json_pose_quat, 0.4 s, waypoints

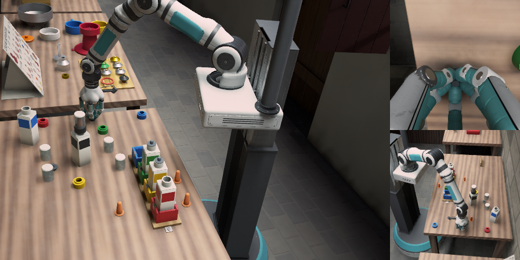R 586 -217 28, 0 0 -100, 62 78 0, 11, tips 0 -11 147, 12 -3 148, 8 11 148, -8 12 147, -12 -4 148. Base. Camera 395 1407 1093, -14 -81 -56, -99 9 11
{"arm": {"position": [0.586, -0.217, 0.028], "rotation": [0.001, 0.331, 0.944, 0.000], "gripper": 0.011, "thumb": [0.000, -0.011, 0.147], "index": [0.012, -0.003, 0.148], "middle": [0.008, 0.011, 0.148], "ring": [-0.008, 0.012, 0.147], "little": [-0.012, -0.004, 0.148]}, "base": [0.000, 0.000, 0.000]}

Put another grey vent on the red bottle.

{"arm": {"position": [0.585, -0.214, 0.045], "gripper": 0.000, "thumb": [0.000, -0.005, 0.144], "index": [0.005, -0.001, 0.143], "middle": [0.003, 0.004, 0.143], "ring": [-0.004, 0.006, 0.144], "little": [-0.003, -0.001, 0.143]}}
